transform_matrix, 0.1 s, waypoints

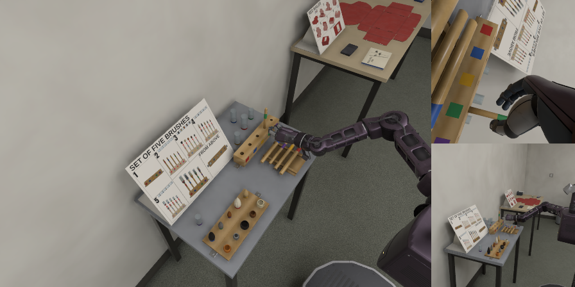R 682 -176 108, 84 -44 -32, 52 82 25, 23, tips 12 21 105, 20 57 105, 5 57 105, -9 34 55, -18 33 49. Base. Camera 212 546 1058, 49 -40 -77, -69 -72 -7
matrix: -0.155 0.524 0.838 0.682 0.375 0.816 -0.441 -0.176 -0.914 0.246 -0.322 0.108; gripper: 0.023; thumb: 0.012 0.021 0.105; index: 0.020 0.057 0.105; middle: 0.005 0.057 0.105; ring: -0.009 0.034 0.055; little: -0.018 0.033 0.049
base: 0.000 0.000 0.000

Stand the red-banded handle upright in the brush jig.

matrix: -0.200 0.587 0.784 0.663 0.517 0.743 -0.425 -0.175 -0.832 0.320 -0.452 0.104; gripper: 0.024; little: -0.018 0.033 0.050
